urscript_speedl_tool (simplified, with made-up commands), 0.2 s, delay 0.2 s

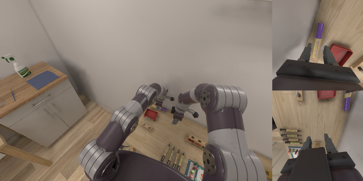R 265 685 372, -1 100 0, 35 1 94, 46. L 195 784 559, 5 99 15, -36 15 -92, 42. Base. Camera 845, 0 73 69, 100 0 0

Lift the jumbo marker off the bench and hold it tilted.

right: speedl(in_tool([0.000, 0.000, 0.000, 0.03, 0.01, -0.01]), a=5)
right: rq_move(131)
left: speedl(in_tool([-0.001, 0.004, 0.001, 0.00, 0.00, 0.00]), a=5)
left: rq_move(141)
set_base([0.000, 0.000, 0.00])
